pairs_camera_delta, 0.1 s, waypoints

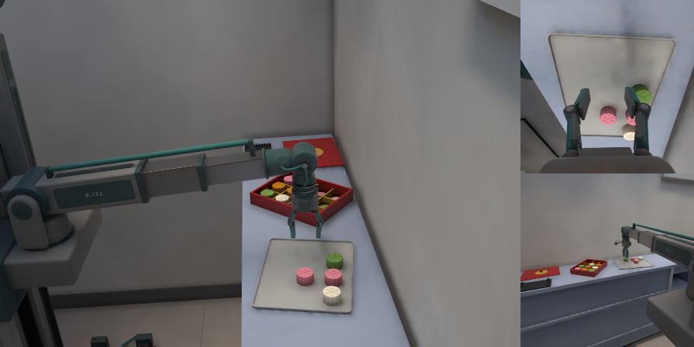R 127 165 1591, 6 90 44, 99 -1 -10, 58. Base. Camera 938, -6 -90 -44

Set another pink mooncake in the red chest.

position x=-10 y=+31 z=-63 rotation rx=+0.0 ry=-0.3 rz=-0.4 | base forward=+0 left=-1 turn_left=+0.0
